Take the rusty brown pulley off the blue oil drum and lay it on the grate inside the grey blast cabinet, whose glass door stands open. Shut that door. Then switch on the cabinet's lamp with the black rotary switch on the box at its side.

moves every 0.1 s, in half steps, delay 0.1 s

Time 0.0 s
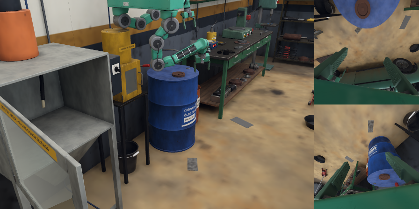C525 R593671778509595531402513487104e500646744 L579603900517597486588491546104e492566858

hold
B500496501
B499485504
B499469507
B498455510
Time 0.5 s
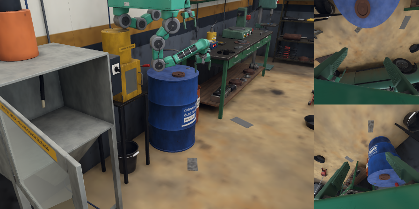C525 R596671777508595532402513487104e502645743 L581603898517597486588491547104e494566857

B498445513
B498441514
B498440514
B498444513
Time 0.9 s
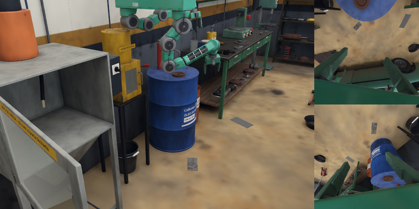C525 R612671768507595532402513484104e520646731 L593603890518597486587491549104e508566845

B498453511
B499467508
B500482505
B499494505
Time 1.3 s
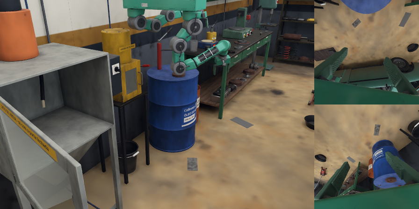C525 R630671760506595532403513480104e539646721 L607603881518597487585491552104e522566834

B498497512
B496494524
B495488538
B493483551
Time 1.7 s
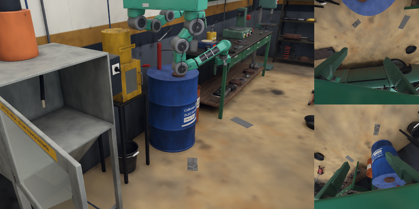C525 R630671763505595532404513477104e542646720 L603603883519597488583491555104e521566832

B491479561
B490477568
B490475575
B490475577
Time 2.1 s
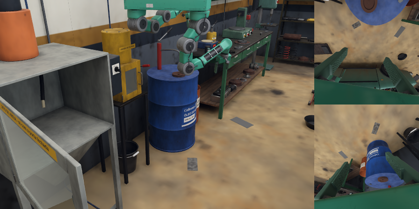C525 R633671778499595532410513458104e553646718 L583603890521597492570491570104e514566825

B490474579
B490475576
B490476572
B491479564
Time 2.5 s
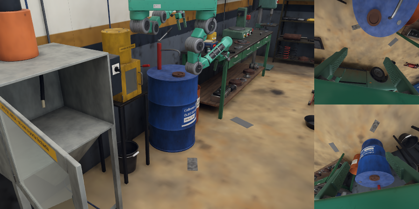C525 R632671796491595531422513439104e568646719 L558603894522597497553491585104e505566815

B492482556
B494485546
B495489534
B497494520
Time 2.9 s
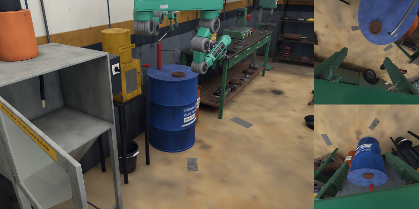C525 R629671807487595530432513428104e578646722 L541603893523597500539491592104e501566806

hold
hold
hold
hold
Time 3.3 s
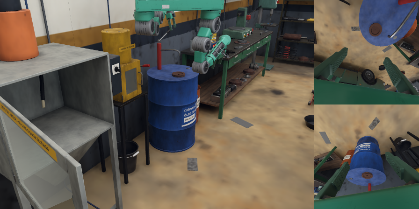C525 R629671809486595529434513426104e580646723 L539603892522597501537491593104e500566804

hold
R500502500 L500502500
R500510500e500510500 L500510500e500510500
R500526500e500526500 L500526500e500526500
R500542500e500540500 L500544500e500542500
R500556500e497546497 L500556500e500554500
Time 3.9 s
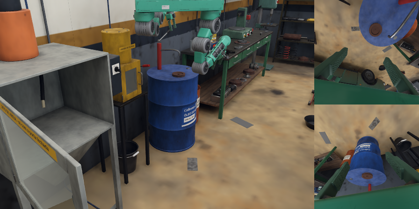C525 R629673809486595530434513426104e580647723 L539606892522597501537491593104e500568804

R500556500e497548497 L500554500e500554500
R500554500e499548499 L500552500e500552500
R500548500e500548500 L500548500e500550500
R499546499e500548500 L500546500e500546500
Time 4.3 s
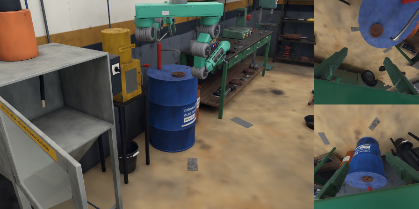C525 R629684809486594530434513426104e580657723 L539616892522597501537491593104e500579804

R500546500e500550500 L500544500e500546500
R500544500e501550501 L500544500e500544500
R500536500e504548504 L500536500e500538500
R500520500e503532503 L500520500
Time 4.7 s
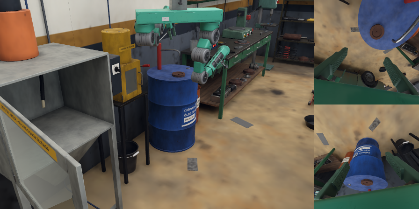C525 R629693809486595529434513426104e580666723 L539626892522597500537491593104e500588804

hold
hold
hold
hold
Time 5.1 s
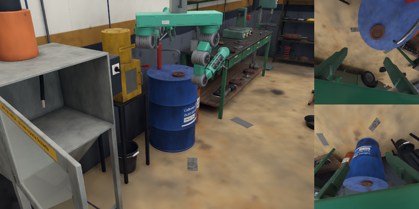C525 R629696809486594530434513426104e580670723 L539628892522597501537491593104e500591804

R500500500
R500504500497500497460 L499508501501500504500
R503518503493498487460e503498497 L494532509506498514500e513530501
R504534507487494473460e506498491 L489562517513498530500e525548497
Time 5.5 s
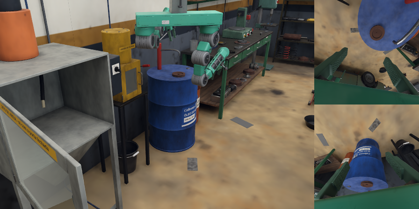C525 R629696809487595528434513426104e581670723 L538629893521598501537491592104e500591804

R509544514484490456500e511498486 L481590529523498548500e538564490
R513542524485486444460e517498480 L478596537531500560500e549568481
R515532537492482436460 L478590543539502566500
R512514548501478436463 L482568547543508564500
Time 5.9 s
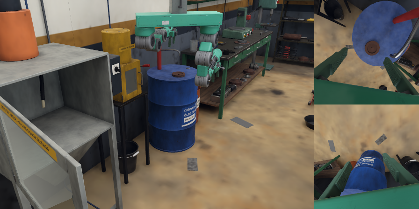C525 R631704813515597518446524419083e585670719 L535646899488598517539489591104e506602802

R507498562509476439500 L489544548548514560500
R498486574518472442500e524500490 L501522551549518556500e535566464
R488474584525468446500e522498488 L515504551552524553500e529562461
R477466589528464449500 L529488553554528550500
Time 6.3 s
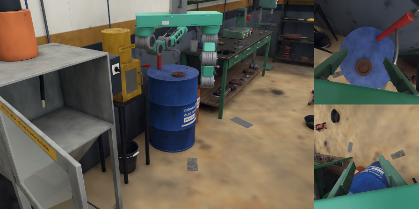C525 R631704826548582531475547415063e593671714 L533654908456576547554480582104e515616797

R465458597529462453500 L543474553556534546500
R452454601532460459500 L554464553554540539500
R442448605535456461500 L567454549553546535500
R435450601535456464500 L574450544551550530500
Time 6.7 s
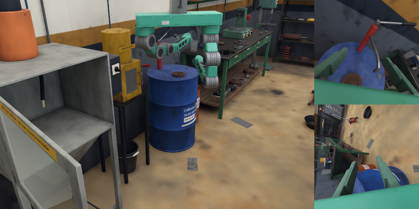C525 R624695845558556559513565425050e599672714 L542649918454540580577474558104e518628790

R429450604535454467500 L580446541550556526500
R426452604534452468500 L578448540544562521500
R426452604532450470500 L573450534538566518500
R429454601532450473500 L564456523533568515500
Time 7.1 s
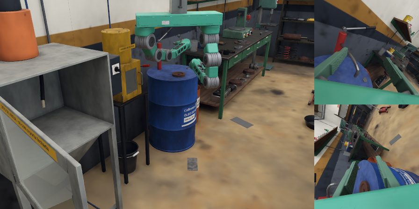C525 R609685865545527585549572451050e601674718 L557639926485506599596476516104e516639785

R436456603531448471500 L554468511524572515500
R446464593526452473500 L538482498514568514500
R464474568521462478500 L520490491509554511500
R481484546514474486500 L507496487504538507500
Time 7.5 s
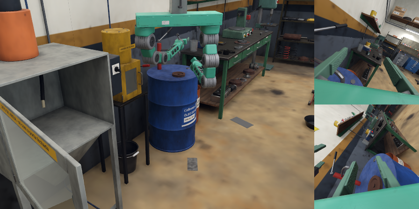C525 R596677884516503599573567486050e598676726 L567634928530494595594486470104e507644783

R491492533510480487500 L500502486502528507500
R489490531510480487500 L498506484499526507500e477430500
R489490531510482487500 L500508486499526507500e479462502
R489494531507482487500e497500517 L498522482495526511500e480486500
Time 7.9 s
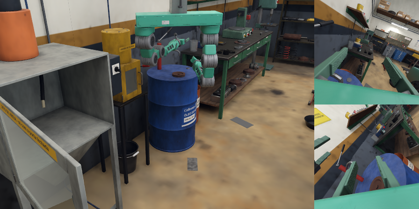C525 R593675891501495600580560502050e597677732 L567634925548494587587491452104e501630782

R489498531505480486500e499504518 L494534477493524513500e479496496
R486502531504476484500 L491538475489524514500e479498496
R486504534504476484500e500508525 L491540475489524514500e480500497
R485502533504478484500 L490542473489524517500e480500500
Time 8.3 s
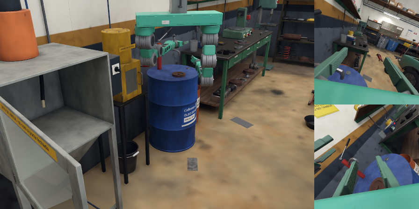C525 R591675897487492599584552516050e596677739 L566640920562504578578496438104e497628782

R471514541501468476500 L484576459482528524500e479510496
R455536552495456468500 L479612447475532534500
R440560553485452461500 L475634440471530539500
R430578546475454459500 L475638440471526541500
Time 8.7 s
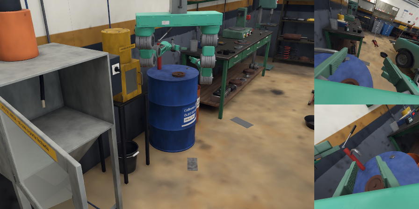C525 R584679905463497593586537536050e597677750 L562657912573526563565500424104e493630781

R424594535465460458500 L474640441471522541500
R424602529461466457500 L469640442471518541500
R427600526458472454500 L467636442471514541500
R435596524458478451500 L464634440472512543500
